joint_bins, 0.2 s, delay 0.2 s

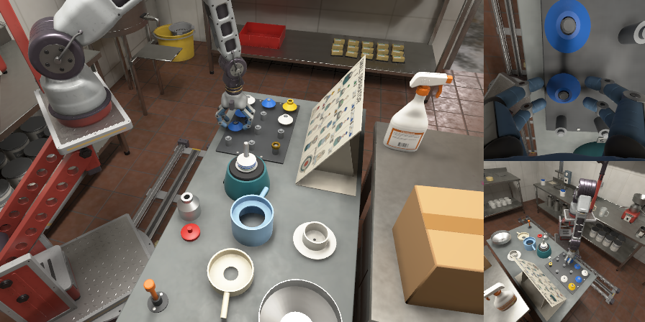R joints 11 56 114 -1 10 35, 670 -96 815, 0 0 -100, 70 -71 0, 59, tips 19 -37 138, 18 38 138, -18 37 138, -18 -38 138. Torso joints 544. Base. Camera 153 -955 1625, 37 60 -71, 83 -55 -3

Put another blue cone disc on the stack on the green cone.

128 130 127 128 127 128 118 128 128 128 128 128 128 128 128 128 128 128 128 128 128 128 128
